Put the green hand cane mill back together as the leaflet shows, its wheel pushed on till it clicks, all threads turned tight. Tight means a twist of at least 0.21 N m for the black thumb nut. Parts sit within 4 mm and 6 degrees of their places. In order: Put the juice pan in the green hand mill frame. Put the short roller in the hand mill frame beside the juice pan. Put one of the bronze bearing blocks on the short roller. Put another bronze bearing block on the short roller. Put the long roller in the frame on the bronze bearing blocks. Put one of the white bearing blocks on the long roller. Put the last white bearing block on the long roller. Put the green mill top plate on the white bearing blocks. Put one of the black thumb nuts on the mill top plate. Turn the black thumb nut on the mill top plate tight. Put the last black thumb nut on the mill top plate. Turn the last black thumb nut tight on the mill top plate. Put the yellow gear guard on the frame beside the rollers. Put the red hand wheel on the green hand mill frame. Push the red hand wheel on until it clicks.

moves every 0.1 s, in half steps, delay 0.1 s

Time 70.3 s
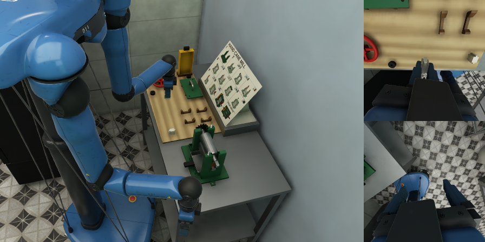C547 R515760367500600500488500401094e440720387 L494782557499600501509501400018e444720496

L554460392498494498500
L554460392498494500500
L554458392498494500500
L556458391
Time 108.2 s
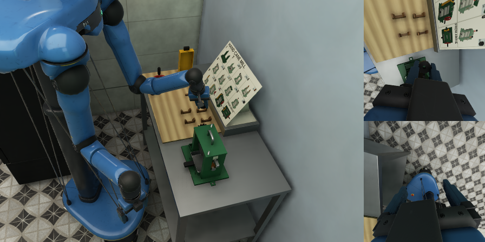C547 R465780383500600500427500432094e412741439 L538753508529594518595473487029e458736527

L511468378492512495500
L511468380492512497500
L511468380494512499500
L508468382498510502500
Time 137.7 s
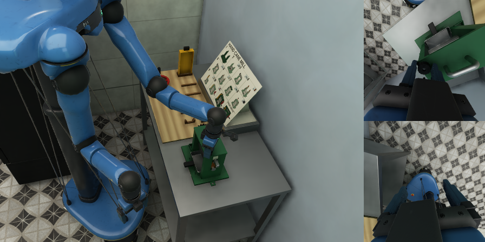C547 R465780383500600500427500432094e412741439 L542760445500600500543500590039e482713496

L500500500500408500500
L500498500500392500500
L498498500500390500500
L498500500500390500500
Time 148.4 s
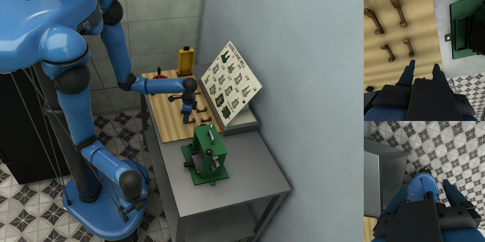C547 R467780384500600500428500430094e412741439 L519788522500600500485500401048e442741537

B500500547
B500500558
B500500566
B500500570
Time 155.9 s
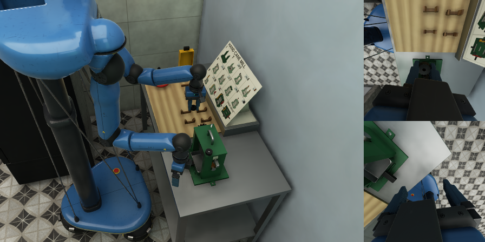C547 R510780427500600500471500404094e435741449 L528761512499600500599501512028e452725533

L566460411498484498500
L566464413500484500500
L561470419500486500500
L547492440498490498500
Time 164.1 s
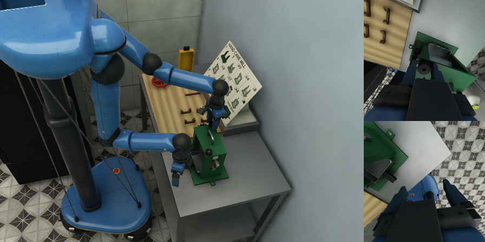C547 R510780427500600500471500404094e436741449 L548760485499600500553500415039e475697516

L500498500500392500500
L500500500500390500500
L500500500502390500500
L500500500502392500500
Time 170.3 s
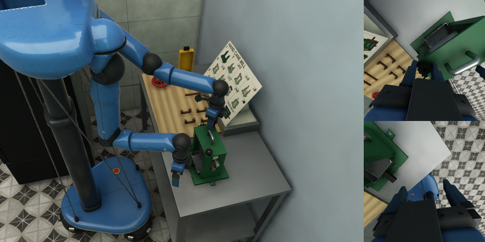C547 R510780427500600500471500404094e436741449 L548760486499600500456500410039e475697516

L500500500502392500500
L500500500500390500500
L500498500500390500500
L498500500502390500500
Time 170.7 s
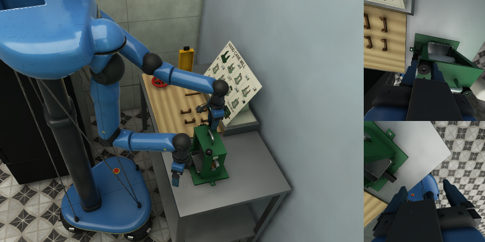C547 R510780427500600500471500404094e436741449 L548760486499600500537500407039e475697516

L500500500502390500500
L500500500500392500500
L500498500500392500500
L498500502502392500500
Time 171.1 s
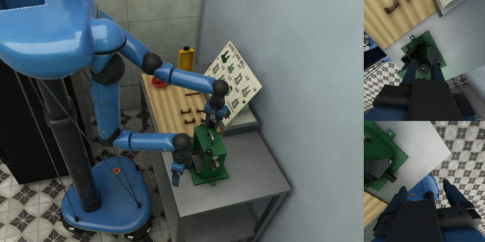C547 R510780427500600500471500404094e436741449 L548760485499600500594501465039e475696516

L500500500502392500500
L500500500502396500461
L500498500500426500500
L498500500500460500500
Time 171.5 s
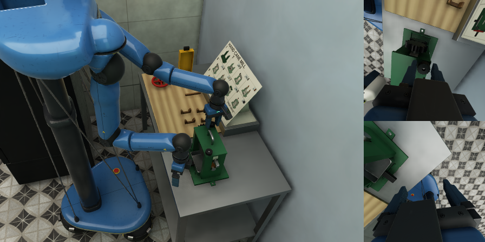C547 R510780427500600500471500404094e436741449 L548760486499600500589501545039e475696516

L500500500500482500500
hold
hold
hold
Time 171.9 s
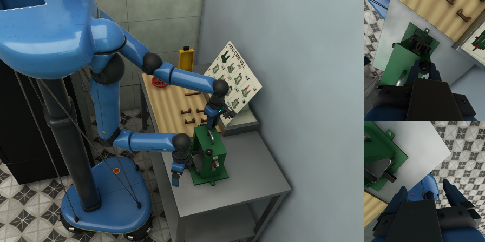C547 R510780427500600500471500404094e436741449 L548760485499600500579501561027e475696516

hold
hold
L500498502500546498500
L500500502500594498500
L500500502500608500500
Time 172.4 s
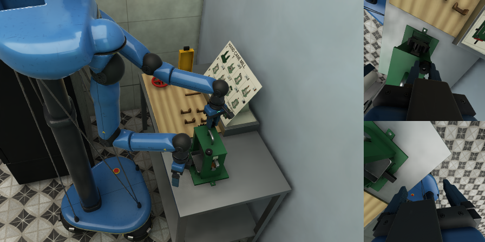C547 R510780427500600500471500404094e436741449 L548760485499600500592501540027e475697516

L500500502498610500500
L500500502498610500500
L502500502498608500500
L502500500498608500500
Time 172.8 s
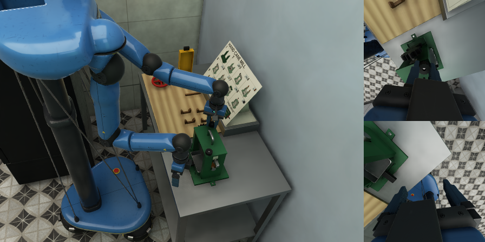C547 R510780427500600500471500404094e436741449 L548760485499600501591501459027e475697516

L502498500498610500500
L502500502496610502500
L502500502496610502500
L502500502498610502500
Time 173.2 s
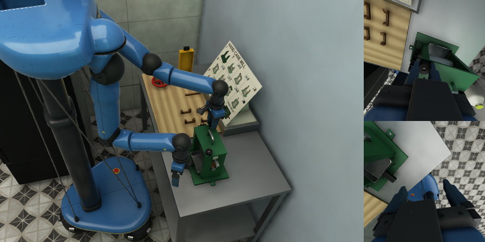C547 R510780427500600500471500404094e436741449 L548760485499600501531501405027e474697516

L502500500498608500500
L502500500498610500500
L502500500498610502500
L502500500498608502500
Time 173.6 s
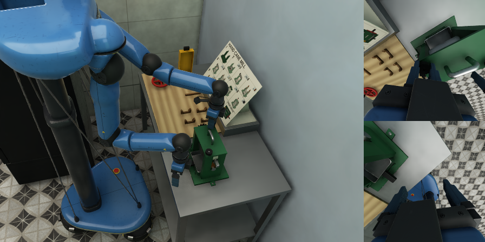C547 R510780427500600500471500404094e436741449 L548760486500600501450501414027e474697516

L502500500498608502500
L502500500498610502500
L500500500498610502500
L500500500498610504500
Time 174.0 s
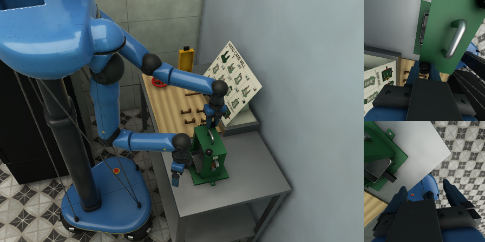C547 R510780427500600500471500404094e436741449 L548760486500600501402500479027e474697516

L500498500498608504500
L500498500498608504500
L500498500498610504500
L500498500498610502500
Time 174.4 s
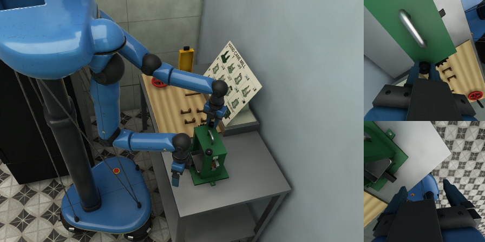C547 R510780427500600500471500404094e436741449 L548760486500600501419500558027e474697516

L500498500498608502500
L500498500498610502500
L500498500498604502512
L500498500500570502500
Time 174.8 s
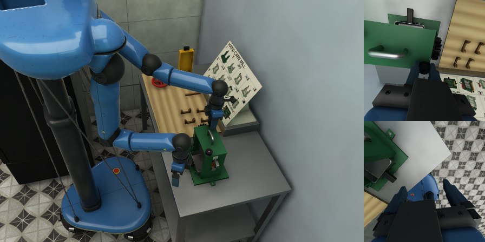C547 R510780427500600500471500404094e436741449 L548760486500600500488500599027e474698516

L500498500500534502500
L500498500500514502500
hold
hold
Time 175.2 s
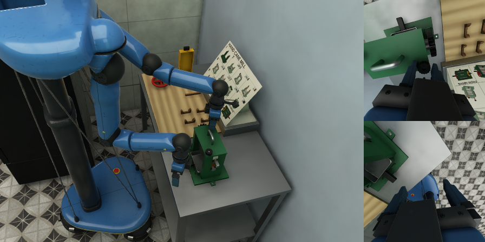C547 R510780427500600500471500404094e436741449 L548760486500600500514500599039e474697516

hold
hold
L500500502500454500500
L500500502500406500500
L500500500500392500500
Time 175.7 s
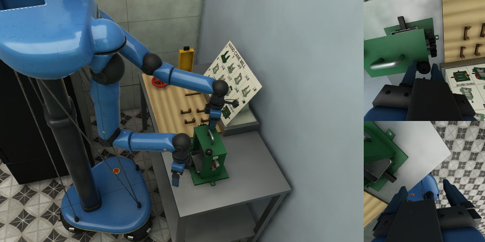C547 R510780427500600500471500404094e436741449 L548760486499600500499500600039e475697516

L498500500502392500500
L498500500502390500500
L500500500500390500500
L500498500500392500500
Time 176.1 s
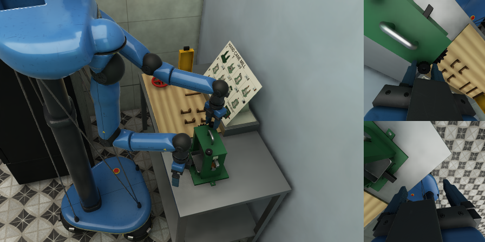C547 R510780427500600500471500404094e436741449 L548760486499600500426499567039e474697516

L500498500502392500500
L500500500502390500500
L500500500500390500500
L498500500500392500500
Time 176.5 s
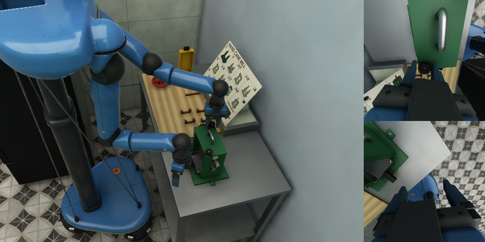C547 R510780427500600500471500404094e436741449 L548760486499600500401499490039e475697516

L498500500502392500500
L500498500502390500500
L500498500500390500500
L500500500500392500500
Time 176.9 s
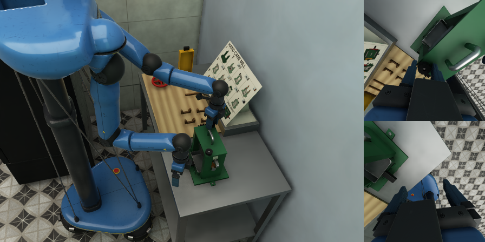C547 R510780427500600500471500404094e436741449 L548760486499600500441500419039e475697516

L500500500502392500500
L500498500502390500500
L500500500500390500500
L500500500500392500500
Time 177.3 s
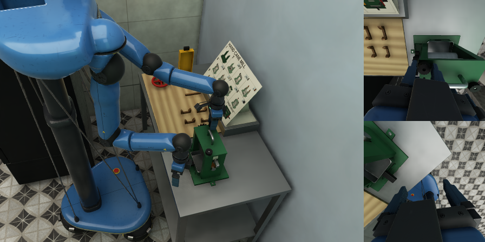C547 R510780427500600500471500404094e436741449 L548760486499600501520501402039e475696516

L500500500502392500500
L500498500502390500500
L498500500500392500500
L498500500500392500500
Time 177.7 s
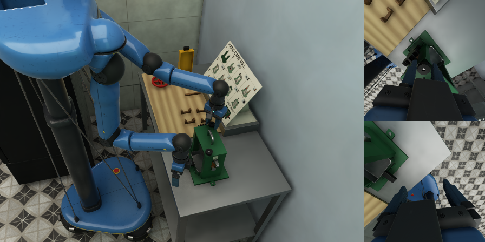C547 R510780427500600500471500404094e436741449 L548760486499600501586501449039e475696516

L500500502502390500500
L500498500502390500500
L500500500502396500461
L500500500500426498500
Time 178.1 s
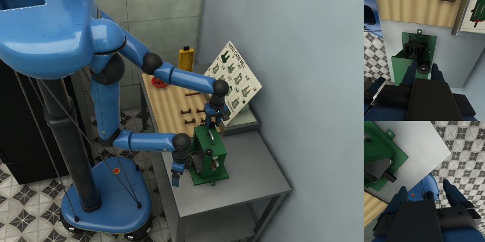C547 R510780427500600500471500404094e436741449 L548760486499600500595501530039e475696516

L500500500500460498500
L498500500500484500500
hold
hold
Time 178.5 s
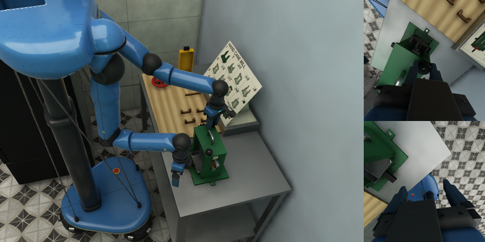C547 R510780427500600500471500404094e436741449 L548760486499600500578501563027e474697516

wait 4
L502496500
hold
hold
L502496500500546500500
L502496500500592500500
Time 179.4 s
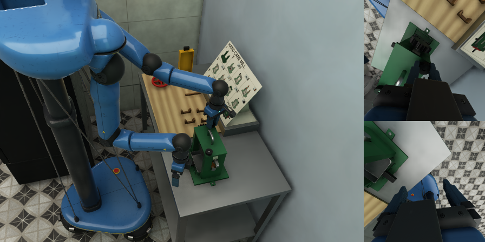C547 R510780427500600500471500404094e436741449 L548760486499600500581501559027e474697516

L502496500498608500500
L502496500498610500500
L502496500498612500500
L502496500498610500500
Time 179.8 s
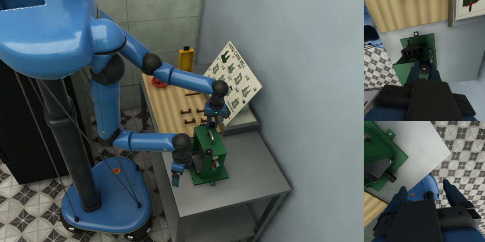C547 R510780427500600500471500404094e436741449 L548760486499600501598501482027e474697516

L502496500498610502500
L502496500498610502500
L502496500498610502500
L502496500498612502500
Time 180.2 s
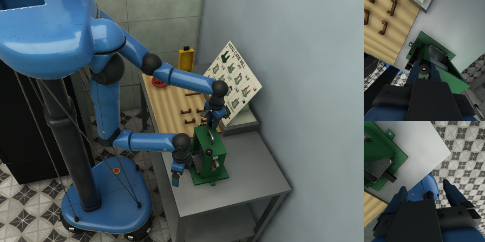C547 R510780427500600500471500404094e436741449 L548760486500600501553501415027e474697516

L502496500498612502500
L502496500498610502500
L502496500498610502500
L502496500498612502500
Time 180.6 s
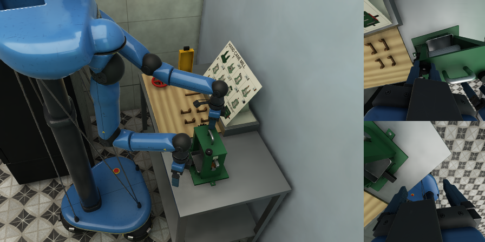C547 R510780427500600500471500404094e436741449 L548760486500600501473501404027e474697516

L502496500498612502500
L502496502498610502500
L502496502498610502500
L502496502498610502500
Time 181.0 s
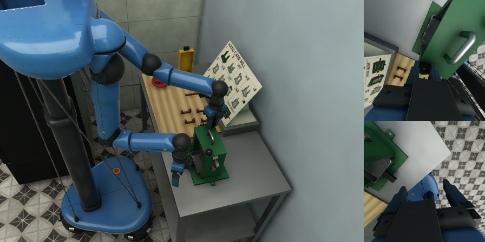C547 R510780427500600500471500404094e436741449 L548760485500600501410501456027e474697516

L502496500498610504500
L502496502498610504500
L502496502498610502500
L502496502498612502500
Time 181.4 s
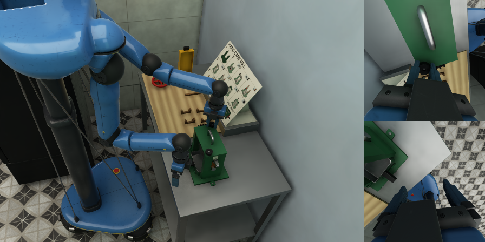C547 R510780427500600500471500404094e436741449 L548761485500600500407500537027e474697516

L502496502498612502500
L502496502500610502500
L502496500500610502500
L502496500498604502512
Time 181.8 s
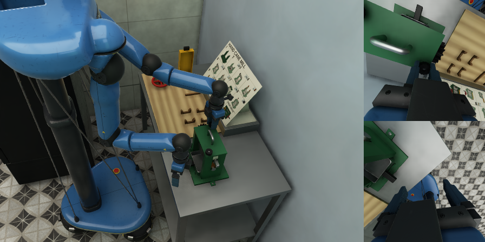C547 R510780427500600500471500404094e436741449 L548761485500600500465500594027e474697516

L502496500500572502500
L502496502500536502500
L502496500500516502500
hold
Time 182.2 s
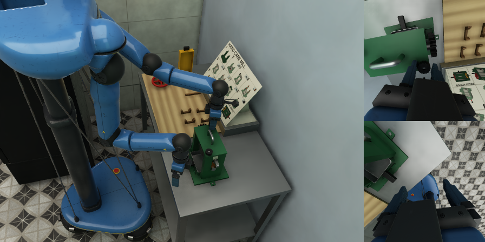C547 R510780427500600500471500404094e436741449 L548760486499600500509500600039e475697516

L498500500500500500500
hold
hold
hold
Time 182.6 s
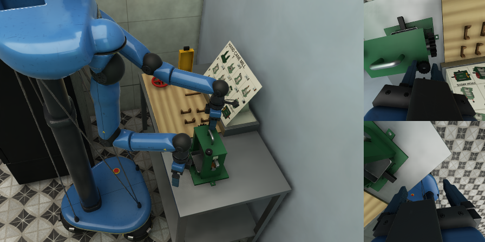C547 R510780427500600500471500404094e436741449 L548760486499600500510500599039e475696516

hold
hold
L500500500
L498502500
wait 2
L500498500
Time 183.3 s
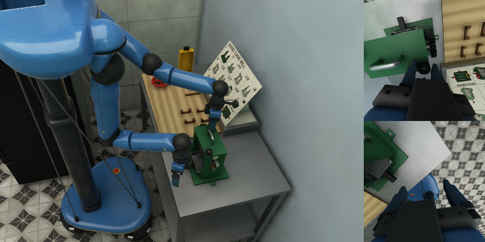C547 R510780427500600500471500404094e436741449 L548761486499600500510500599039e475697516

hold
L500498500500478500500
L500500500500436500500
L500500500500408500500
L500498500502400500500
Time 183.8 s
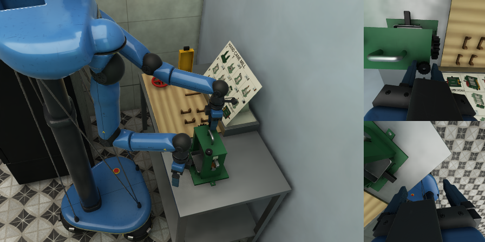C547 R510780427500600500471500404094e436741449 L548761486499600500478500598039e475697516

L500498500502400500500
L500500500500398500500
L498500502500398500500
L500500502502400500500
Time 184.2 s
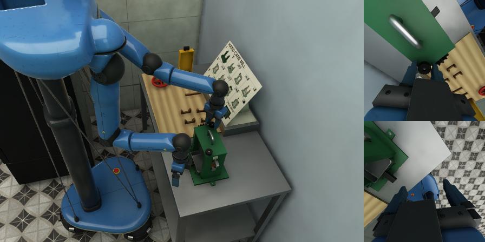C547 R510780427500600500471500404094e436741449 L548760486499600500416499555039e475697516

L500500500502400500500
L500498498502400500500
L498498500500400500500
L500498500500398500500
